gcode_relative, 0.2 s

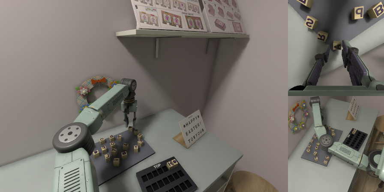R 796 -296 73, -1 0 -100, 59 81 -1, 31. Base. Camera 235 -48 532, 78 -47 -41, -52 -85 0

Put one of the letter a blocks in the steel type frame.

G91 G1 X3.6 Y1.5 Z-3.4 A0.2 B-0.1 C-1.3 S30.5
